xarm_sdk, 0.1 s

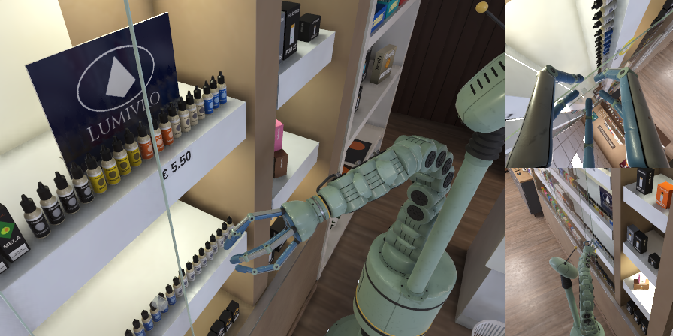R 362 563 1405, 56 77 -30, -81 58 -3, 42, tips 0 -27 191, 26 -8 191, 16 22 191, -16 22 191, -26 -8 191. Camera 73 967 2046, 40 -67 -63, -86 -52 0
arm.set_servo_cartesian([362.0, 562.9, 1404.9, -175.0, 72.7, -120.7])
arm.set_gripper_position(195)
arm.move_thumb(0.0, -27.2, 191.2)
arm.move_index(25.7, -8.4, 191.4)
arm.move_middle(16.0, 22.1, 191.2)
arm.move_ring(-15.9, 21.9, 191.3)
arm.move_little(-25.9, -8.4, 191.0)

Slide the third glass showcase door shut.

arm.set_servo_cartesian([367.3, 619.0, 1405.8, -178.7, 77.3, -119.8])
arm.set_gripper_position(198)
arm.move_thumb(0.0, -27.2, 190.6)
arm.move_index(26.4, -8.9, 191.2)
arm.move_middle(15.8, 22.1, 191.2)
arm.move_ring(-16.5, 21.7, 191.3)
arm.move_little(-25.7, -8.7, 191.1)
